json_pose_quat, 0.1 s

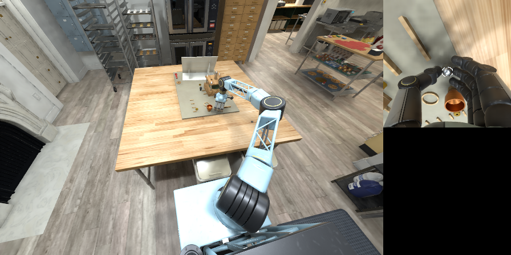R 869 -281 954, -1 1 -100, -86 52 1, 22, tips 0 -23 176, 30 17 177, 0 22 179, -30 16 177. Base. Camera 15 186 1791, 62 -14 -77, -22 -98 0
{"arm": {"position": [0.869, -0.281, 0.954], "rotation": [0.001, 0.492, -0.870, -0.004], "gripper": 0.022, "thumb": [0.000, -0.023, 0.176], "index": [0.030, 0.017, 0.177], "middle": [0.000, 0.022, 0.179], "ring": [-0.030, 0.016, 0.177]}, "base": [0.000, 0.000, 0.000]}

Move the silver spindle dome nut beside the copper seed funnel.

{"arm": {"position": [0.867, -0.280, 0.945], "gripper": 0.007, "thumb": [0.000, -0.021, 0.176], "index": [0.030, 0.018, 0.178], "middle": [0.000, 0.017, 0.177], "ring": [-0.030, 0.018, 0.177]}}
